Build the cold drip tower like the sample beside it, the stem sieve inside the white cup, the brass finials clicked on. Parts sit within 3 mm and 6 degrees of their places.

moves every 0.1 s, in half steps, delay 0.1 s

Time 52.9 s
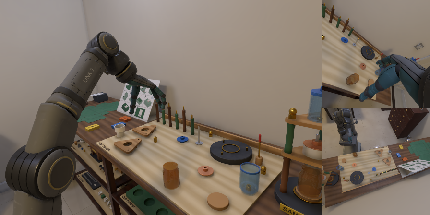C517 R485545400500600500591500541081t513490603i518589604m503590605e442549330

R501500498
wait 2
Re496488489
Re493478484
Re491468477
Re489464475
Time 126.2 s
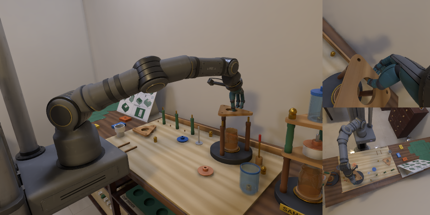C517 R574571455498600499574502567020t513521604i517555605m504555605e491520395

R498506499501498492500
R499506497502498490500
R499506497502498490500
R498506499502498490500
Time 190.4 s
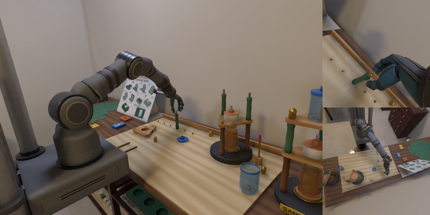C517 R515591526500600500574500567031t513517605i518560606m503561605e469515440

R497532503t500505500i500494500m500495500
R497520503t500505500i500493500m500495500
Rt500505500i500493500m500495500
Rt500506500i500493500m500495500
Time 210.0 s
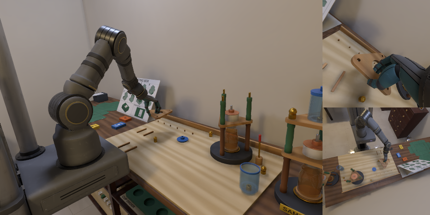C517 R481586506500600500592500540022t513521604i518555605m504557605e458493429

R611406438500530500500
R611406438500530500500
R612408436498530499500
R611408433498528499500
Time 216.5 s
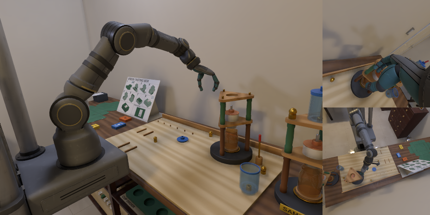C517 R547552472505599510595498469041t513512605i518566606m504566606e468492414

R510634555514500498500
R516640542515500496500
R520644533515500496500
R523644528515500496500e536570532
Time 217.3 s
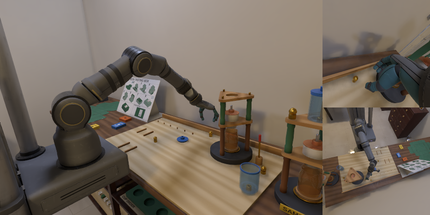C517 R552592486508597524595500469041t513512605i518566606m504566606e478511426

R509560509505498498500
R505536504
R502516501503500499500
R500506500
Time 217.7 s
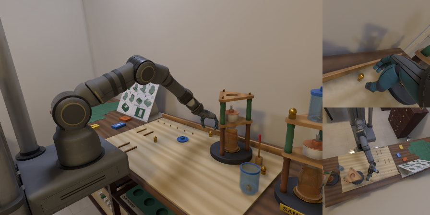C517 R554604488509596527595500469041t513512605i518566606m504566606e480519429

hold
R500500500
hold
R502500501t500504500i500497500m500497500
R506512511t500506500i500495500m500495500
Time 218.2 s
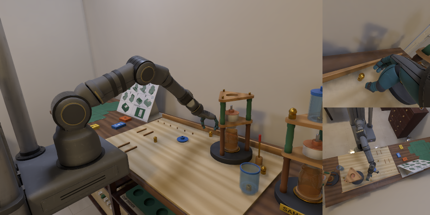C517 R554604488509596528595500469041t513512605i518566606m504566606e480519429

R510526522i500494500m500495500
R513542530t500505500i500494500m500494500
R515552531t500504500i500494500m500494500
R511552525t500504500i500494500m500494500
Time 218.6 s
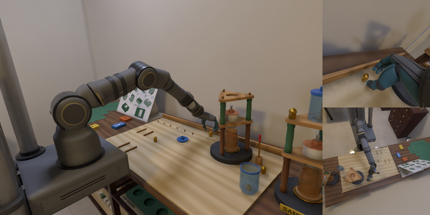C517 R555609491509596528595500469028t513518605i518559606m504560606e481524431

R508544517t500504500i500494500m500494500
R503528508t500505500i500494500m500494500
Rt500505500i500494500m500494500
Rt500505500i500500499m500494500
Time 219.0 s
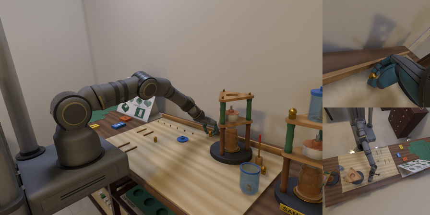C517 R556615494509596528595500469016t513523605i518552606m504552606e481534434

Rt500505500m500494500
Rt500502499i500497499m500499499
Rt500506498i500493499m500499498
Rt500509497i500492499m500497498
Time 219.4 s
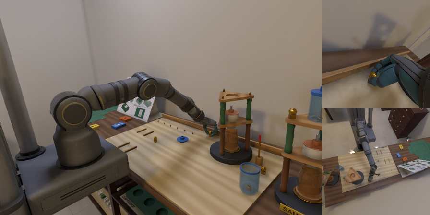C517 R556616494509596528595500469013t513525605i518551605m504549606e481534434

Ri499495499
R502496501
R502478501
R502454501t501507498i500495498
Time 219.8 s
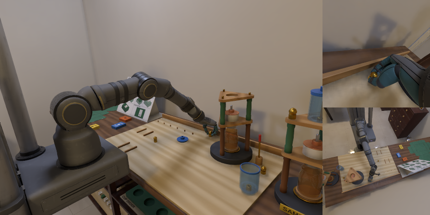C517 R556615494509596528595500469011t513526604i517550605m503549605e481534434

R503420497500498500500
R507390494
R516370488e502426466
R523362482e504434462
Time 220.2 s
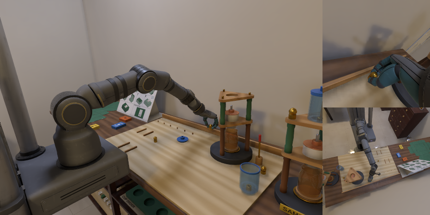C517 R557603494509596528595500470010t513526604i518549605m503549605e480528432

R536364474
R546366466
R556372457500498500500t500509498i499495499
R562378449t500510497i499494498
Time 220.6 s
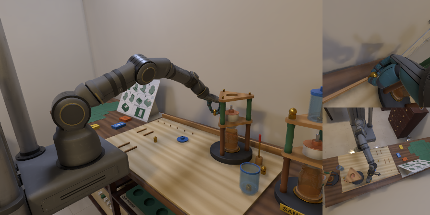C517 R562582490509596528595500470010t513526604i518549605m503549605e481518427

R564382439t500511497i499493498m500497498
R561386431
R557388422
R549392415500498500500
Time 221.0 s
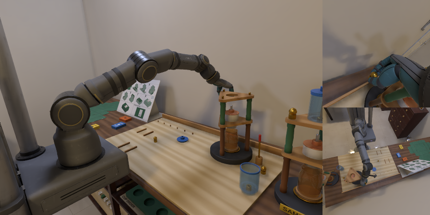C517 R572564481509596528596500470010t513527604i517550605m503549605e483516422

R543398403
R538406396
R533420386
R528434379t500508498
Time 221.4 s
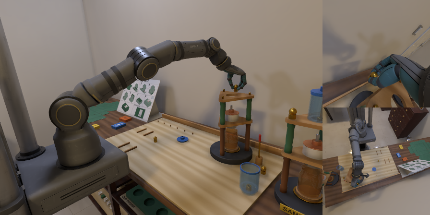C517 R579548466509596528596500471010t513527604i517550605m503549605e484513416

R520458382t500506498i500494498m500498499
R512478394500498500500e495464423
R506494417t500507498
R503502440i500495498
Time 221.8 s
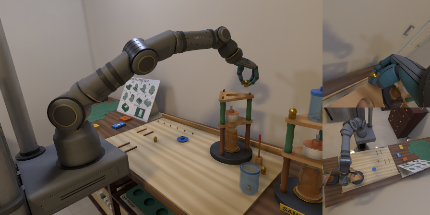C517 R583542448508596528596500472011t512526604i518549605m503549605e484507406

R500502465
hold
hold
hold
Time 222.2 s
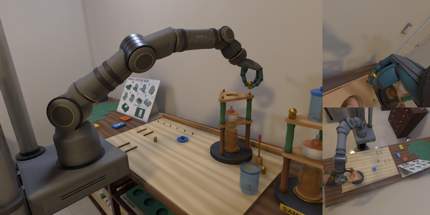C517 R583542442508596528596500472011t512526604i518549605m503549605e483504399

hold
R499502502
R501504503496500500500
R501506503495500502500
R501508503493500501500
R500510500493500501500
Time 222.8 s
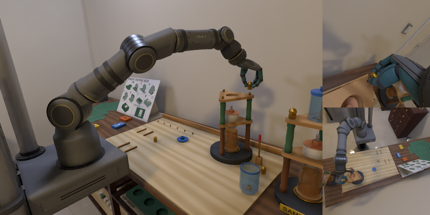C517 R583543443508596527596500472011t512526604i518549605m503549605e483505400

R500512500493500501500
R499514502495500502500
R501514503
R499514502
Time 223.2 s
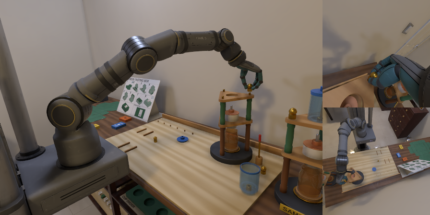C517 R583545443507597523596500472011t512526604i518549605m503549605e483506401

R500514500
R500516500
R501514498
hold
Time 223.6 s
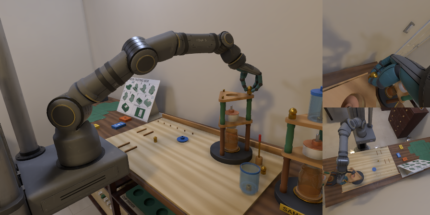C517 R583547443507597523596500472011t512526604i518549605m503549605e484506401

hold
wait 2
R500506500t502510498i499493498m501498500
R500510500t502516495i499489496m501496499
R500514500t503519493i499487495m501494498
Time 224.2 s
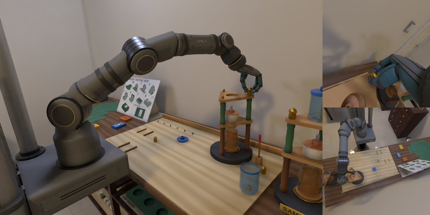C517 R583548443507597523596500472010t512526604i518549605m503549605e484506401

R500518500t503521492i499485494m500493497
R502520501t503523490i499483492m500492496
R501524503t503525489i498481491m500491496
hold
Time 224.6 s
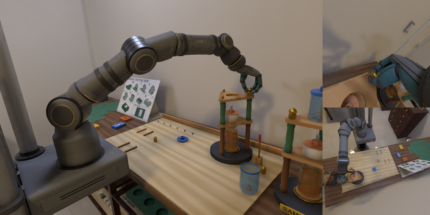C517 R583549443508597523596499472008t513528604i520548605m503549605e484506401

Ri495487494m501489496
Rm501489495
hold
Ri495485493
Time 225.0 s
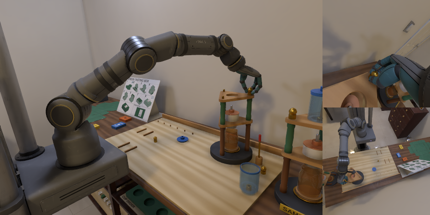C517 R583549443508597523596499472005t513529603i522545604m503550606e484506401

hold
R502522501t504528486i495483491
R502526501t505530484i498480490m502487494
R502530501t505531483i498480489m502487493
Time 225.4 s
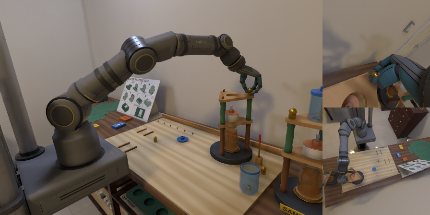C517 R583549443508597523596499472006t513529603i518546604m502550606e484506401

R504532502
R503536503
hold
R502538501
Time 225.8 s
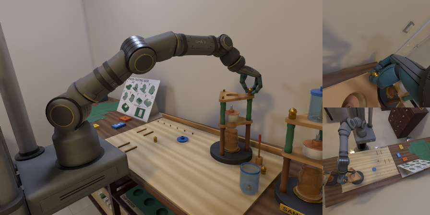C517 R583549443509597524596498472006t513530603i518547604m502550605e484506401

hold
hold
hold
hold
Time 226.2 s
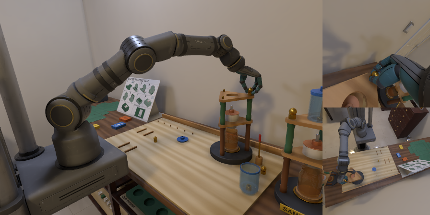C517 R583549443509597524596498472006t513530603i518547604m502550605e483505401

R503520503t502516493i499489495m502493497
R503504503t500501500i500499500m500500501
R503498503t500499500i500501500m500501500
R502494501t500499500i499502501m499502500
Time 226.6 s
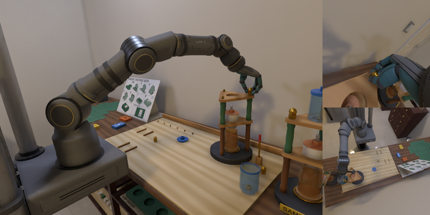C517 R583549443508597523596498472007t513529603i519547604m502550605e484506401

R498478495t500499499i500503500m500503499
R496458489t500498500i500503500m500503500
R492442488498500499500t500492500i500510500m500508500
R485438493497498501500t500484501i499516501m501513500
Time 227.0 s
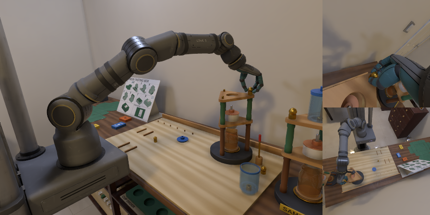C517 R583547442507597523596500472013t513526603i519550604m501553605e483505401

R460444511495494502500t500487501
R431452533493488501500t500492501m502507500
R400472552490484502500e440428482
R381494565490482502500e430426484
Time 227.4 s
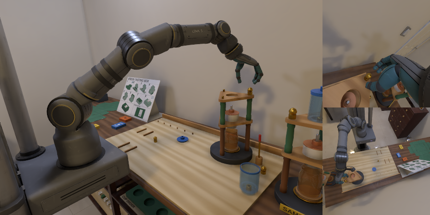C517 R578538443506598521597499475040t513513604i518565605m503566605e480500401

R373520573490480502500i500501500e431434489
R373542575492478503500
R376562572492478503500
R379574569492478503500
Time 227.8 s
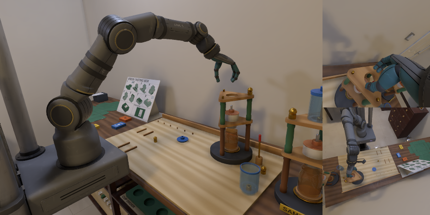C517 R562537452504598517599499483042t513512605i518566605m503566605e469489399

R382584563492476503500
R385588561492476503500
R387592557493474501500
R388594555493474501500
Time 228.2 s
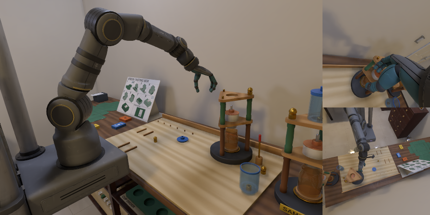C517 R540551464501599513600499497042t513512605i518567605m503566605e461484401

R389598553493474501500e488498521
R389600551493474501500
R391604548493472501500
R392604546494472499500
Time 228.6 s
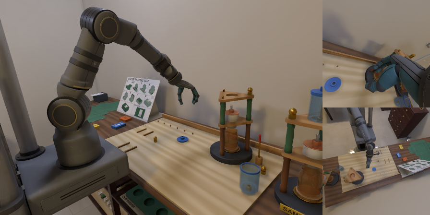C517 R523566472500600509599499511042t513512605i518567605m503566605e458483404

R393606544494472499500
R393606544494472499500
R392608541494470499500e527532553
R394606540494470499500e531540558
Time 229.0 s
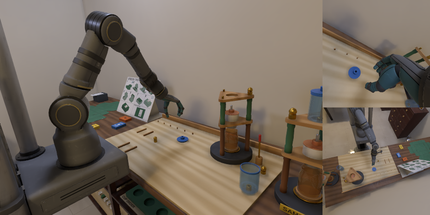C517 R508580478499600505597499524042t513512605i518567605m503566605e460485411

R403598536495472498500e531544558
R414586532496476498500
R435566523496482498500
R453548516498486499500
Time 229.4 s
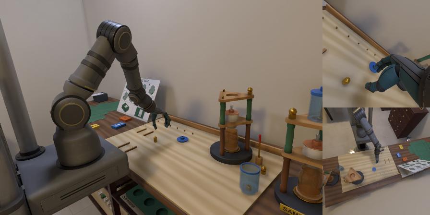C517 R492596484500600501592500539042t513512605i518567605m503566605e464492420

R474528510
hold
hold
hold
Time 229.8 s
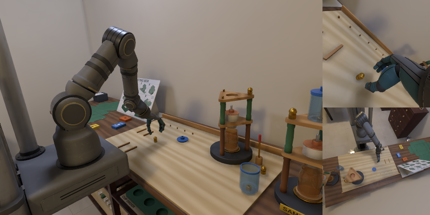C517 R484604487501600500589499546042t513512605i518567605m503566605e466495424

hold
R498510504t500505500i500495500m500495500
R497522507
R495534511t500505500i500495500m500495500
R496538514t500505500i500495500m500495500
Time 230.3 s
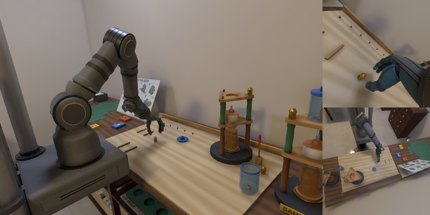C517 R484606487500600500589500546036t513515605i518563605m504563605e466497425

R496540514t500504500i500495500m500495500
R497540512t500504500i500495500m500495500
R497534507t500504500i500495500m500495500
R498528505t500505500i500495500m500495500
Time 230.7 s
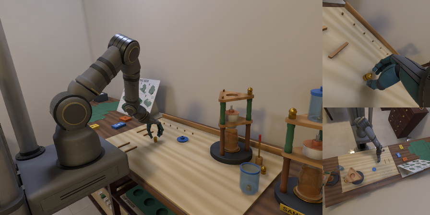C517 R483612489500600500589500546025t513519605i518557605m504557605e468502429

R499518502t500505500i500494500m500495500
Rt500505500i500494500m500495500
Rt500505500i500494500m500495500
Rt500503500m500495500
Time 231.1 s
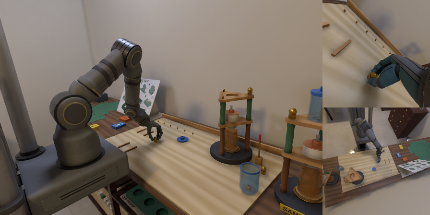C517 R482615490500600500589500546014t513525605i518551606m504551605e470505431

Rt500503499i500498499m500499499
Rt500507498i500496498m500499499
R500496500t501512496i500494497m500498498
R503480499t501512496i500492497m500497498
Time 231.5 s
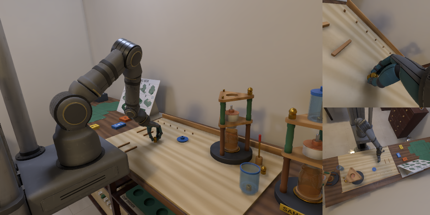C517 R482616490500600500589499546011t513525605i518549606m503549605e470505431

R505456498m500496498
R523428493
R543406486
R567394482
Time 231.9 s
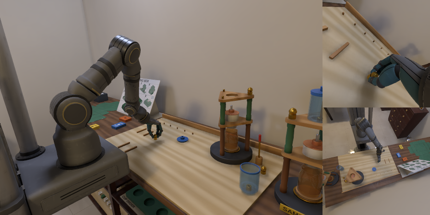C517 R483610490500600500589499546009t513527604i519549605m503550605e468501429

R585392477
R597396473
R604400472
R607404471
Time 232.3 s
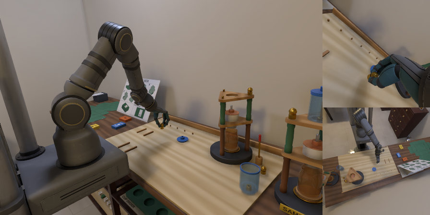C517 R495594487500600500589500546009t513527604i519549605m503549605e464491418

R607404471e501482444
R607404471
R608406469
R608406469500498500500
